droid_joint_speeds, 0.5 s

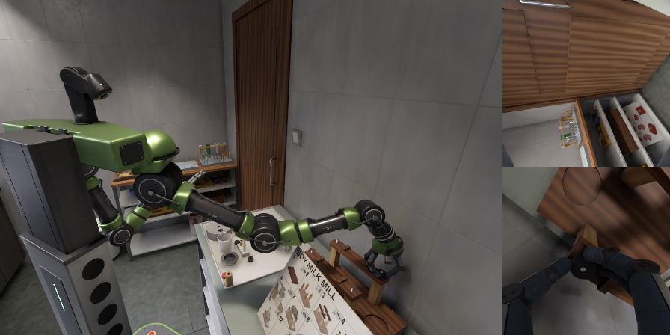R joints 64 55 54 -13 -72 -160, 379 -892 171, 0 0 -100, -11 99 0, 22, tips 0 -25 143, 12 6 142, -12 22 146. L joints -18 5 127 -2 -101 -2, 598 58 191, 90 -28 -33, -30 14 -94, 126, tips 0 103 127, 12 -102 129, -12 -102 129. Torso joints 558. Base. Camera -381 -786 805, 83 43 -36, 46 -89 -1

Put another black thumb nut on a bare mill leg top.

[-0.01, 0.05, -0.10, -0.01, 0.05, 0.01, 0.76, 0.000, -0.013, 0.005, 0.000, 0.019, 0.010, 0.000, -0.004, 0.002, 0.00, 0.00, 0.00, 0.00, 0.00, 0.00, 0.00, 0.000, 0.000, 0.000, 0.000, 0.000, 0.000, 0.000, 0.000, 0.000, 0.000, 0.000, 0.000, 0.000]
